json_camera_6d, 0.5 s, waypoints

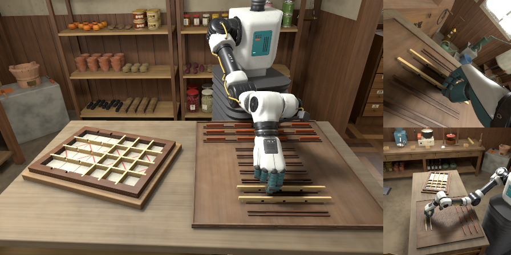R 218 159 723, 3 87 49, -3 49 -87, 1, tips 15 40 124, 21 56 125, 4 55 124, -9 38 59, -21 38 55. Base. Camera 531, -3 -87 -50
{"arm": {"position": [0.218, 0.159, 0.723], "rotation": [0.999, -0.012, -0.040, -0.029, 0.494, -0.869], "gripper": 0.001, "thumb": [0.015, 0.040, 0.124], "index": [0.021, 0.056, 0.125], "middle": [0.004, 0.055, 0.124], "ring": [-0.009, 0.038, 0.059], "little": [-0.021, 0.038, 0.055]}, "base": [0.000, 0.000, 0.000]}

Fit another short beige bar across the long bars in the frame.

{"arm": {"position": [0.198, 0.118, 0.706], "rotation": [0.995, 0.019, -0.095, -0.092, 0.495, -0.864], "gripper": 0.000, "thumb": [0.017, 0.059, 0.117], "index": [0.020, 0.048, 0.122], "middle": [0.005, 0.047, 0.119], "ring": [-0.010, 0.038, 0.059], "little": [-0.020, 0.038, 0.055]}, "base": [0.000, 0.000, 0.000]}
